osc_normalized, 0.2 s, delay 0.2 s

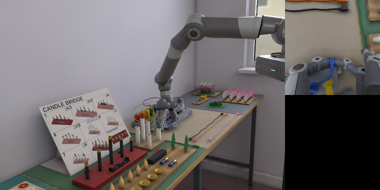R 516 -313 16, -3 37 -93, 78 59 21, 7, tips 0 -17 157, 30 96 176, 0 14 159, -30 100 175. Base. Camera 798 1182 570, -9 -97 -23, -99 10 -4

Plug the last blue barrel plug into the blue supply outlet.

[-0.004, 0.007, 0.034, -0.001, 0.006, 0.000, 1.00, 0.000, 0.059, -0.035, 0.000, 0.029, -0.016, 0.000, -0.073, -0.053, 0.000, 0.007, -0.008, 0.000, 0.000, 0.000]
